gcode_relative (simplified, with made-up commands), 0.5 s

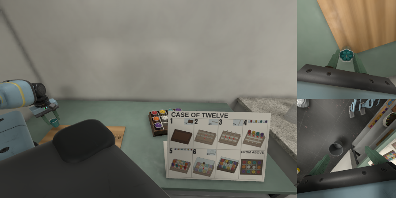R 330 -301 250, -1 1 -100, 0 100 1, 110. L 103 825 81, 1 0 -100, -99 -12 -1, 40. Base. Head 42 35. Camera 95 60 598, 61 55 -57, 67 -74 0

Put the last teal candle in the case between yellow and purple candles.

T2 G91 G1 X64.3 Y-73.3 Z45.9 A0.0 B0.0 C0.0 S32.5
